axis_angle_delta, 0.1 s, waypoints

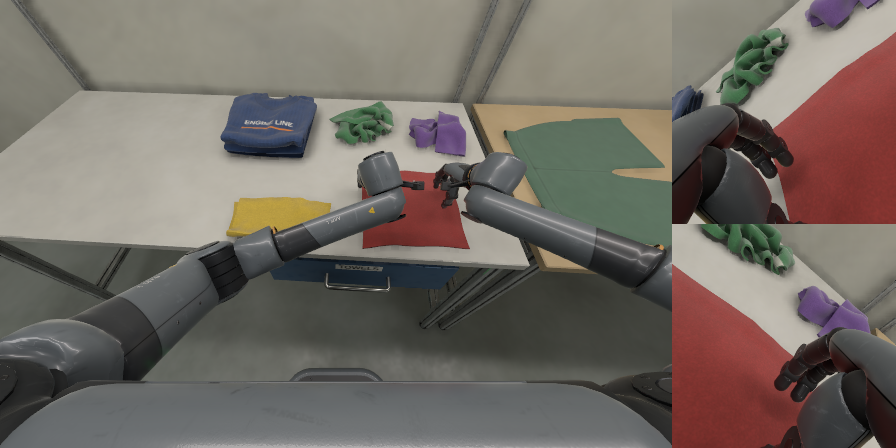R 597 -300 872, 7 1 -100, 100 -2 7, 51, tips 17 13 124, 27 81 125, 6 81 124, -16 81 121. L 600 -103 868, 5 1 -100, -100 1 -5, 52, tips 17 -12 123, 27 -81 125, 6 -81 124, -16 -81 121. Base. Head 0 55. Camera 123 0 1402, 57 0 -82, 0 -100 0

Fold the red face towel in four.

right position: 0.2 -0.5 -0.6; rotation: -0.58 0.77 -0.29 0.1; gripper: 5.1; thumb: 0.0 0.0 0.0; index: 0.0 0.0 0.0; middle: 0.0 -0.1 0.0; ring: 0.0 0.0 0.0
left position: 0.2 -0.6 -0.6; rotation: -0.57 0.81 -0.10 0.8; gripper: 5.2; thumb: 0.0 0.0 0.0; index: 0.0 0.0 0.0; middle: 0.0 0.0 0.0; ring: 0.0 0.0 0.0
base: 0.0 0.0 0.0
head: 0.4 0.0
